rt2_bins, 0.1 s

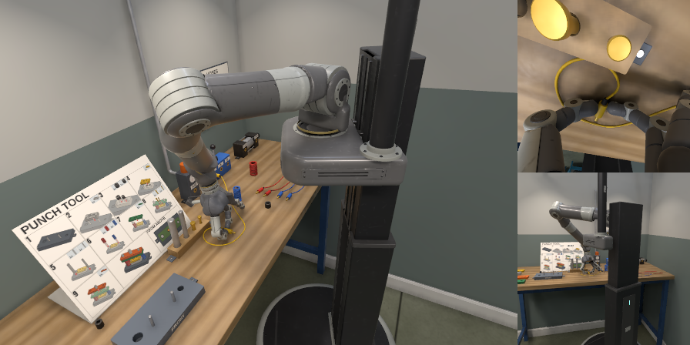R 365 -2 3, -19 1 -98, -9 -100 1, 12, tips 0 -21 157, 30 126 156, 0 15 159, -30 124 157. Base. Camera 142 784 693, 11 -86 -50, -99 -9 -6

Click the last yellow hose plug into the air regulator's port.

0 128 128 128 128 128 128 255 128 134 124 128 125 130 128 120 121 128 126 129 128 128 128
